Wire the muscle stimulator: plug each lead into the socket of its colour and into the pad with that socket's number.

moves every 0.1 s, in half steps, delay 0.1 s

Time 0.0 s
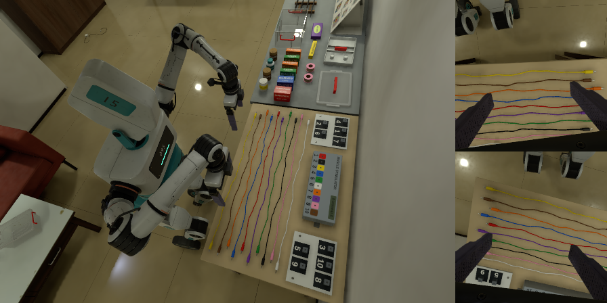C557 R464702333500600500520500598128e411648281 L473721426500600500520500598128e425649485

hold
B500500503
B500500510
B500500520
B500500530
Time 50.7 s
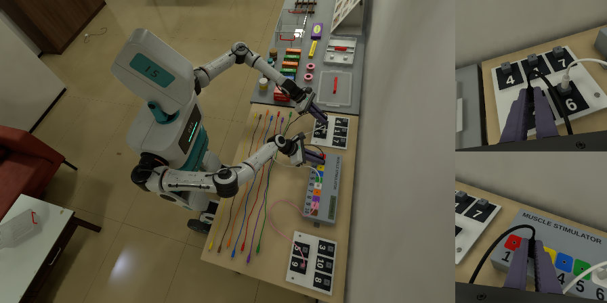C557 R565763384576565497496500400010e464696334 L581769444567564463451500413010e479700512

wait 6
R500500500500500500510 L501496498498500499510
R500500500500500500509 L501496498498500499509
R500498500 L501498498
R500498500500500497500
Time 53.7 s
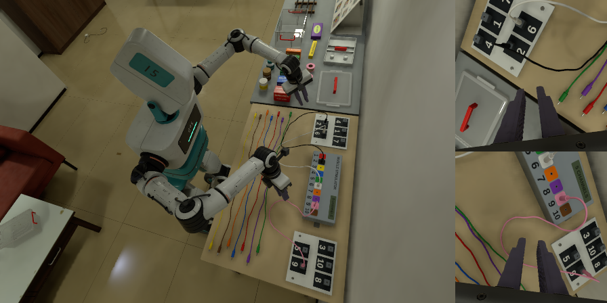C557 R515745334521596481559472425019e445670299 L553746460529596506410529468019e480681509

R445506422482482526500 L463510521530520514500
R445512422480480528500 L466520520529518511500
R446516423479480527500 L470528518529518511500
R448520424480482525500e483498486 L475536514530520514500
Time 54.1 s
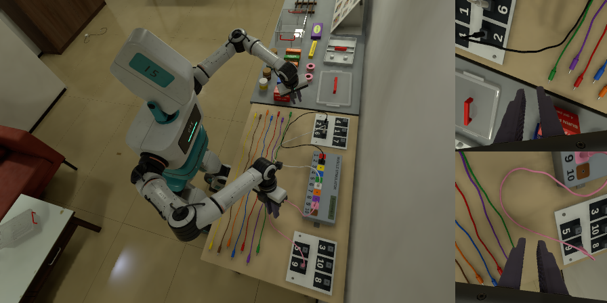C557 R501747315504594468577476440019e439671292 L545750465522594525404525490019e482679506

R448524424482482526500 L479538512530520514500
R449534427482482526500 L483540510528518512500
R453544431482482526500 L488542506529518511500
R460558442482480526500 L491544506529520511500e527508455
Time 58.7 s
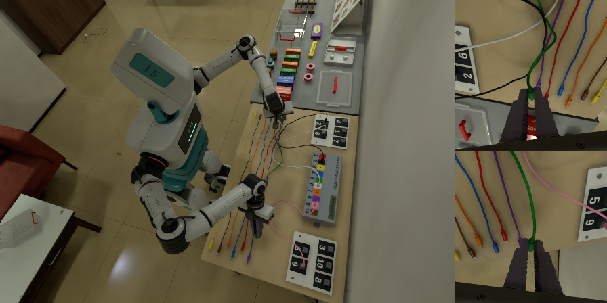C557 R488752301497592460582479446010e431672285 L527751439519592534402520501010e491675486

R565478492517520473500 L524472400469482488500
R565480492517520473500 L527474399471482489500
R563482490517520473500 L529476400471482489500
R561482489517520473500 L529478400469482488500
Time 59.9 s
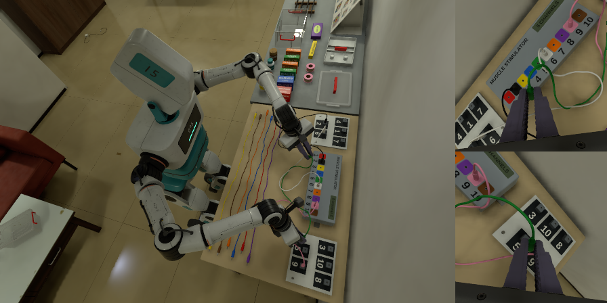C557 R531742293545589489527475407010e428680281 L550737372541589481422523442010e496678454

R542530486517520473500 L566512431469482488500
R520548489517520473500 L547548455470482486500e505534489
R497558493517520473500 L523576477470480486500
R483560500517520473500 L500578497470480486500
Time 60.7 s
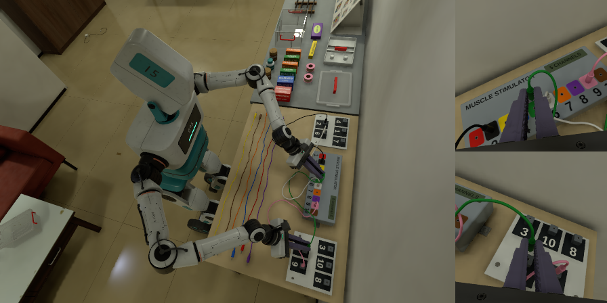C557 R533761290574567491491497400010e414696272 L558755361563567460444503417010e498694459

Re497502498
hold
hold
R501502498
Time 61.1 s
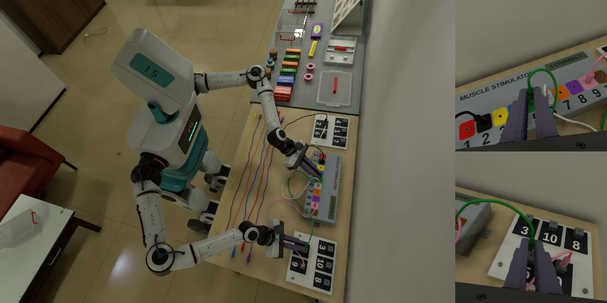C557 R532762290576564490487501401010e413696272 L557757361565564459447500415010e498695460

R501508496 L502506504
R499514494 L503512507497500500500
R499514494501500498500 L501514506
R500512497 L500512503
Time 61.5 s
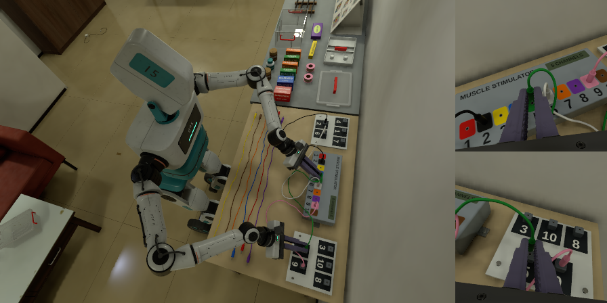C557 R532764289576564491487501401010e413697272 L558758362565564458447499415010e498697462

R498514499 L500512500
R500516500 L500516500
R498522499500500503500 L500522500500500503500
R496530499501500506500 L499530502502500504500
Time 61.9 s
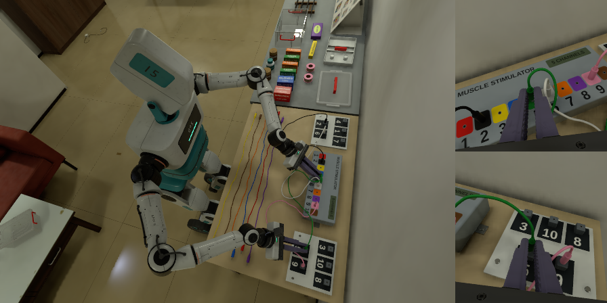C557 R532766289577563491487501401010e414699272 L558761362565564458447498415010e498699461

R494540498501500508500 L498542503505500506500
R491548499502500511500 L497548505506500509500
R491550499501500513500 L497552508e500508490
R490552500 L495552507508498510500
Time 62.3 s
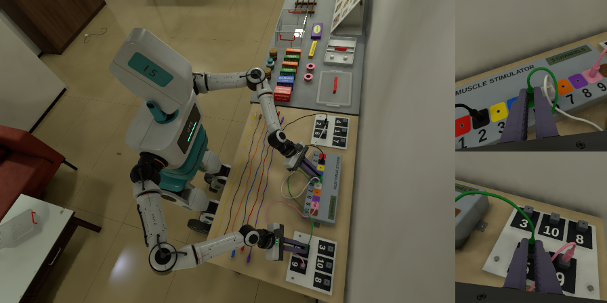C557 R532769289576564491488501401010e414700273 L558763362564564458446498416010e498700461

R488554499
hold
L495548507506500512500
hold
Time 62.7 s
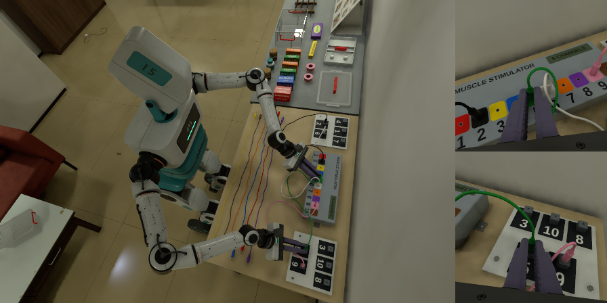C557 R532769289577563491488501401010e415700273 L558763362565564458447499415010e498700460

hold
R494538498502502511500 L498534503505498506500
R497522498501502506500 L499518502505498503500
R498510499500500503500 L500508500503500502500
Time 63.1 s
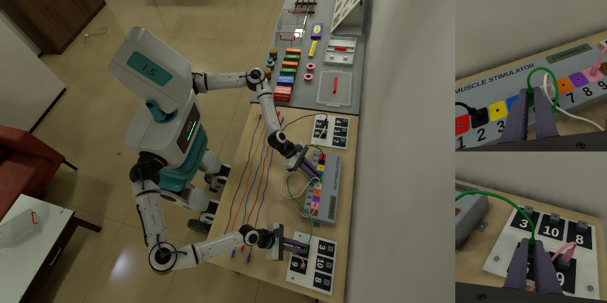C557 R532769289577563491487501401010e414700272 L558763362565563458447499415010e498700461

R501500498499500502500 L500498500500500503500
R501498498 L500496500
hold
L500496500500500500500
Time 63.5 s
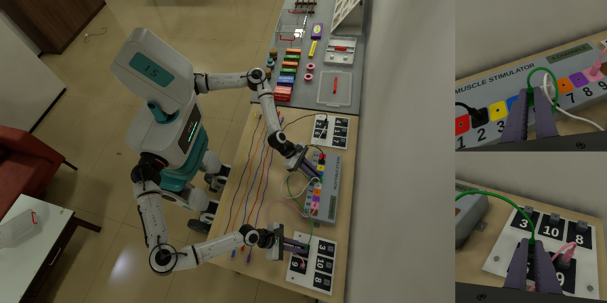C557 R532769289576564491488500401010e414700272 L558763362565564459447499415010e498699461

hold
R501498498500500500510 L500496500500500500510
R501498498500500500509 L500496500500500500509
L500498500
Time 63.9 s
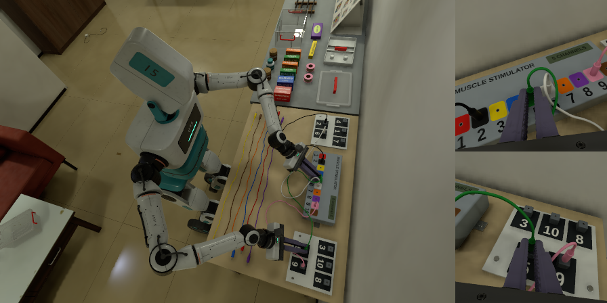C557 R532769289576564491488501401010e414700272 L558763362565564459447499415021e498699461

hold
R497502500 L499504502
R489496502 L493496507
R479486502499500502500 L482486515503502500500
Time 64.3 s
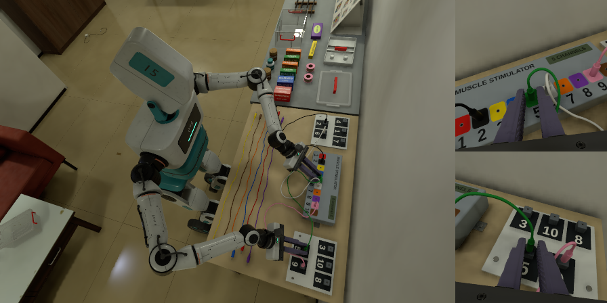C557 R532768289576564491488500401019e414700272 L557763362564564459447499415019e498699461

R470476504493492510500 L471474524512508504500
R463472504485484521500 L465466532523514509500
R462468502483480527500e493448500 L463462545529518511500e500464510
R460468501483480527500 L462462554531520512500e491434530
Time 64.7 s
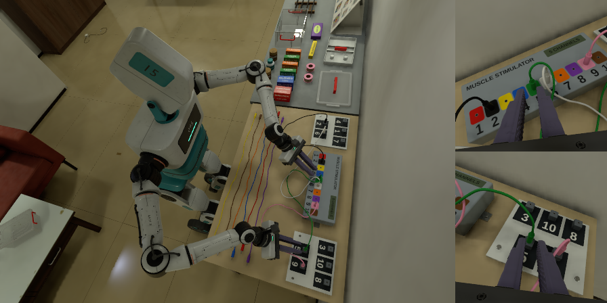C557 R525763289570571491496492400019e410695271 L551756368559571462441507420019e498692465

R462466502483480527500 L467466565530520514500
R460466501483480527500 L472466568529520511500
R460470498483478527500 L475478570531520512500
R461470497483478527500 L480480574531518512500
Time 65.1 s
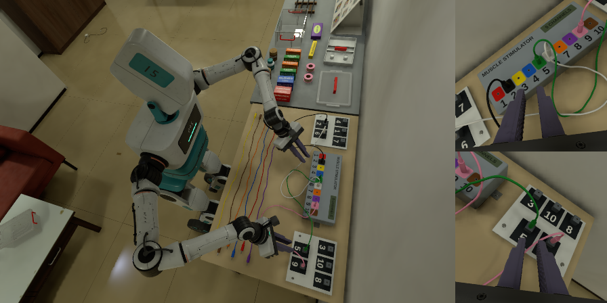C557 R515754290554584491516479404019e409685271 L544748384546584473427519434019e495679475

R459472496482480529500 L480484577531518512500
R457474494482480529500 L482488578531518512500
R457476492483480527500 L485490577531520512500
R455480491483480527500 L485494577531520512500
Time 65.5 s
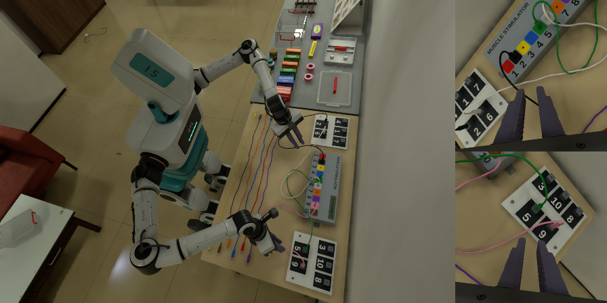C557 R506749288537592487536472411019e410680273 L539745401536592487417525451019e492675481

R453484491483480527500 L486496578529518511500e489482519
R451488490482480526500 L486498578529518511500
R449494489482480526500 L486500578532518510500
R451500490483482527500 L485504577532518510500
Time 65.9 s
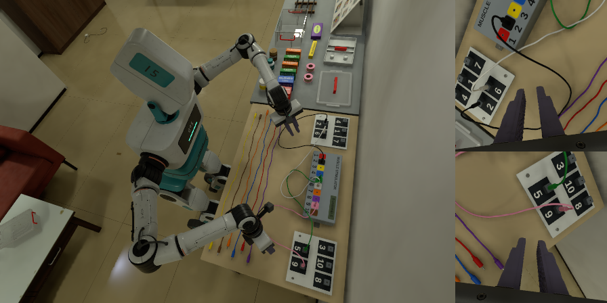C557 R495746286522595479555470422019e410677274 L536745418528596504409527469019e490672485

R451506490483482527500 L485506577529518511500
R451510490483480527500e511488508 L484510579529518511500
R454518489483480527500e513488509 L485514577531518512500
R457526492483480527500 L486518576531518512500
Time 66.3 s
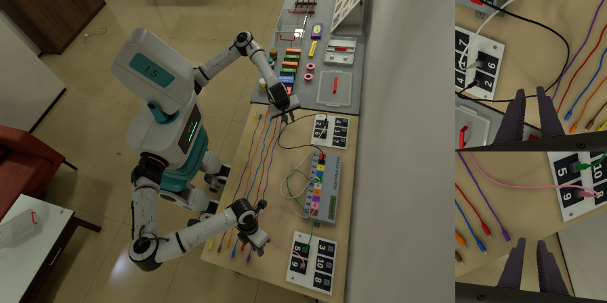C557 R486747284508595470569473433019e412675274 L533746433522596519404525486019e489672489

R463532494483480527500 L487524574529518511500
R467538494483480527500 L487530571529520511500e498502506
R473544493482480526500 L487540567531520512500
R479548495482480526500 L489548561532518510500
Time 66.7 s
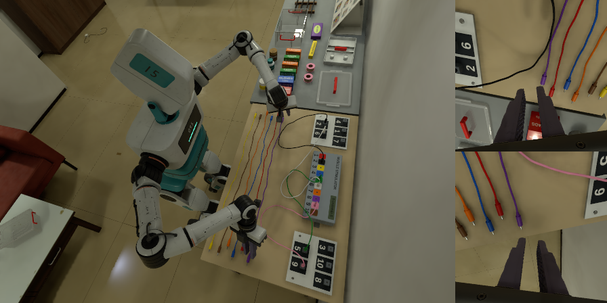C557 R477756282493590456585482450019e419675277 L530753451518590539402516508019e488673491

R485550497483480527500 L490560549530518509500
R491550499483480527500 L492566536529518511500
R494548498483480527500 L496560519529518511500
R496542499486482524500 L499548509528518510500
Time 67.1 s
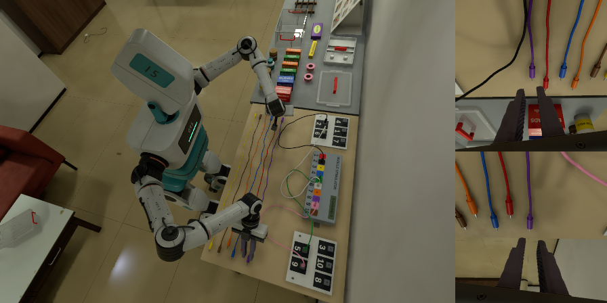C557 R475767282483580443594496466019e431679283 L528767459518581556403505524019e493679484

R497526500491490513500 L499526502517512507500
R499508502497496505500
hold
L500500500
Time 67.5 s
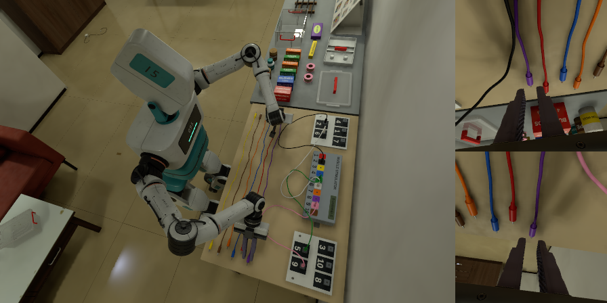C557 R474770282481576438596501470019e435681286 L528770460519577562404500529019e494681480

R502502501 L502502501
R502514501501500498500 L503514500498502499500
R502526501 L503526500500504497500
R500530500e502524497 L501530498500504500500
R500528500e499532492 L500528500
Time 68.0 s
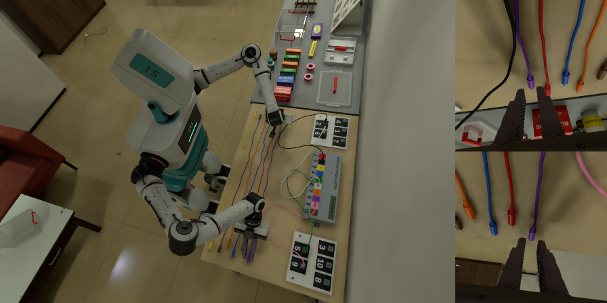C557 R475774282481577439596500471019e436684286 L528774460520577561405501531019e495683479

R500522500e499522494 L500522500
R500514500e501510498 L500516500
R500508500e500502500 L500508500
hold
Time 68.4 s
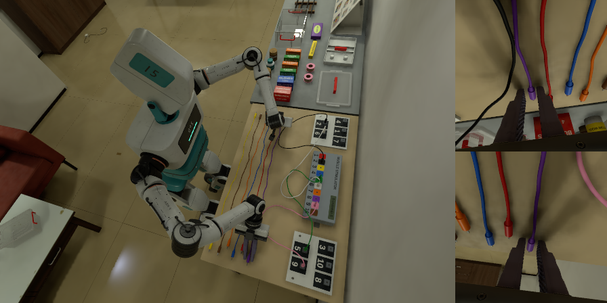C557 R475777282481577439596500470019e436687285 L528777459520577561405500531019e495685478

L500504500500500500500
hold
R500504500501500498480 L500504500500500500480
hold
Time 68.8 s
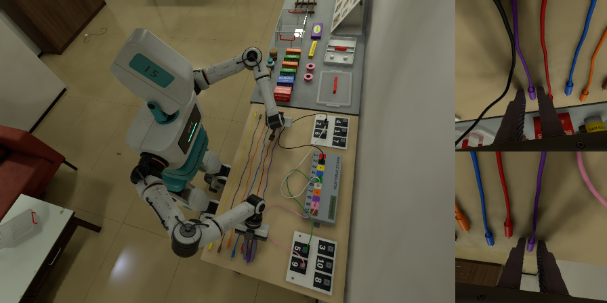C557 R475777282481577439596500470019e436687285 L528777459521576561405500531020e495685478

hold
hold
hold
hold
R503502500 L503502500
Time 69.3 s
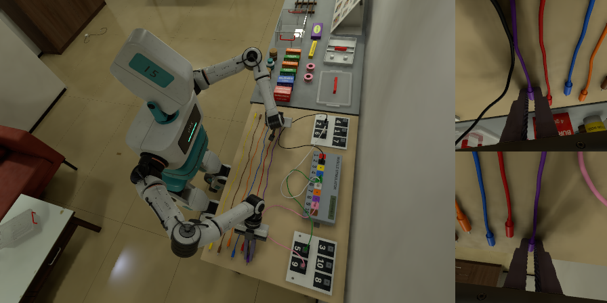C557 R474777282481577439595500470010e436687285 L528777460520576561405500531010e495685478

R499486502500498500500 L498486499
R493468507 L490468498
R472456515 L469456503
R455456522 L451456507
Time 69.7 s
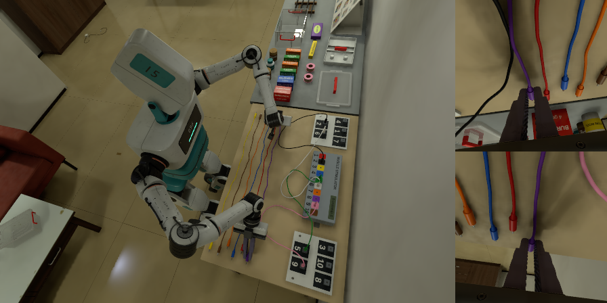C557 R472772284482577439596499471010e433684283 L525772459521577561405501532010e494682481

R449460523 L446460511
R456462521500504500500 L451462507498498499500e486468520
R496462512507510490500 L475462480488490496500e488470514
R540462506514516480500 L501464450477484494500
